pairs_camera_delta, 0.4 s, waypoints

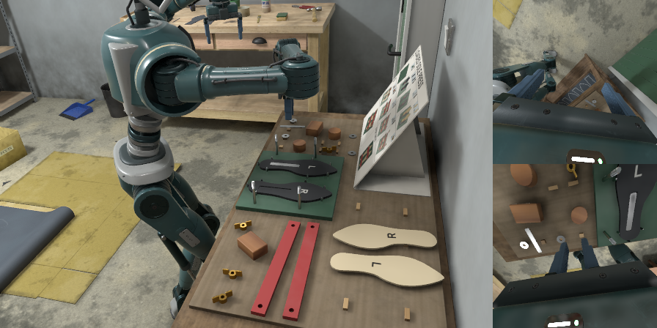R 138 -161 1371, 8 85 53, -25 53 -81, 26. L -82 -476 1615, 7 84 53, 97 -18 15, 110. Base. Camera 730, -8 -85 -53

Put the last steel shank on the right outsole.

R: position x=+55 y=-5 z=+147 rotation rx=+0.0 ry=-1.2 rz=-0.6 | L: position x=+0 y=+0 z=+0 | base forward=+0 left=+0 turn_left=+0.0
